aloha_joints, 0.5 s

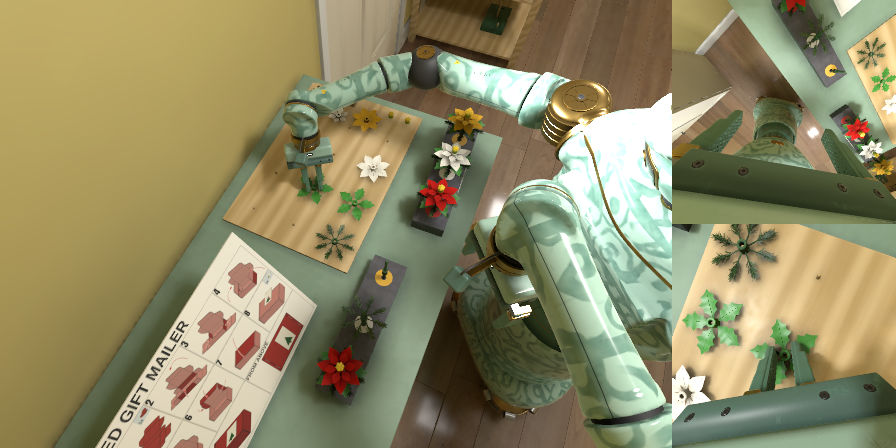R joints 92 54 -86 60 -99 93 -113, 609 -404 770, 2 37 -93, 100 -7 0, 21. L joints 137 18 -84 102 -99 122 -133, 411 28 1071, 0 0 -100, 0 -100 0, 110. Torso joints 184. Base. Camera 658 184 1696, -7 -45 -89, -97 24 -4
[2.397, 0.313, -1.460, 1.782, -1.728, 2.124, -2.329, 1.00, 1.610, 0.949, -1.494, 1.042, -1.728, 1.614, -1.967, 0.19, 0.184, 0.000, 0.000, 0.000]

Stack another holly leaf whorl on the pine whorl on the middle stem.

[2.397, 0.313, -1.460, 1.782, -1.728, 2.124, -2.330, 1.00, 1.611, 0.952, -1.494, 1.047, -1.728, 1.616, -1.966, 0.12, 0.184, 0.000, 0.000, 0.000]
